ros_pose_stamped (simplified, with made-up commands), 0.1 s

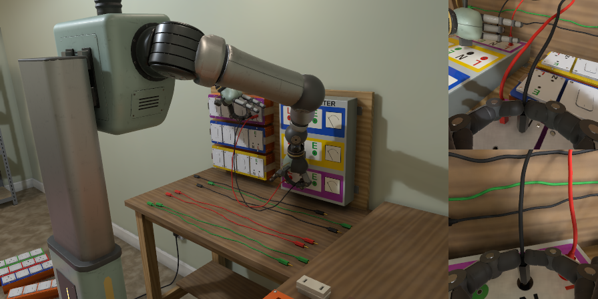R 652 -140 80, 25 19 -95, -5 98 18, 2, tips 0 -11 129, 23 94 137, 0 8 130, -23 88 141. L 650 94 316, 26 -48 -84, 3 87 -49, 0, tips 0 11 128, 23 -95 136, 0 -7 130, -23 -93 137. Base. Camera -456 -908 626, 67 69 -28, 70 -71 -6
right_pose: {position: {x: 0.6520, y: -0.1404, z: 0.0796}, orientation: {x: -0.016, y: 0.987, z: 0.094, w: 0.127}}
right_gripper: {position: 0.0016}
right_thumb: {thumb_x: 0.0000, thumb_y: -0.0114, thumb_z: 0.1285}
right_index: {index_x: 0.0230, index_y: 0.0935, index_z: 0.1365}
right_middle: {middle_x: 0.0000, middle_y: 0.0079, middle_z: 0.1300}
right_ring: {ring_x: -0.0230, ring_y: 0.0878, ring_z: 0.1409}
left_pose: {position: {x: 0.6500, y: 0.0941, z: 0.3157}, orientation: {x: -0.018, y: 0.958, z: -0.254, w: 0.131}}
left_gripper: {position: 0.0000}
left_thumb: {thumb_x: 0.0000, thumb_y: 0.0105, thumb_z: 0.1283}
left_index: {index_x: 0.0230, index_y: -0.0947, index_z: 0.1358}
left_middle: {middle_x: 0.0000, middle_y: -0.0070, middle_z: 0.1299}
left_ring: {ring_x: -0.0230, ring_y: -0.0933, ring_z: 0.1366}
base: {forward: 0.0000, left: 0.0000, turn_left: 0.000}

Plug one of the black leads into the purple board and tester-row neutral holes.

right_pose: {position: {x: 0.6543, y: -0.1394, z: 0.0812}, orientation: {x: -0.016, y: 0.987, z: 0.094, w: 0.127}}
right_gripper: {position: 0.0000}
right_thumb: {thumb_x: 0.0000, thumb_y: -0.0066, thumb_z: 0.1260}
right_index: {index_x: 0.0230, index_y: 0.0864, index_z: 0.1405}
right_middle: {middle_x: 0.0000, middle_y: -0.0010, middle_z: 0.1253}
right_ring: {ring_x: -0.0230, ring_y: 0.0890, ring_z: 0.1396}
left_pose: {position: {x: 0.6527, y: 0.0940, z: 0.3173}, orientation: {x: -0.018, y: 0.958, z: -0.254, w: 0.131}}
left_thumb: {thumb_x: 0.0000, thumb_y: 0.0047, thumb_z: 0.1247}
left_index: {index_x: 0.0230, index_y: -0.0876, index_z: 0.1403}
left_middle: {middle_x: 0.0000, middle_y: 0.0011, middle_z: 0.1248}
left_ring: {ring_x: -0.0230, ring_y: -0.0864, ring_z: 0.1406}
base: {forward: 0.0002, left: 0.0000, turn_left: 0.000}
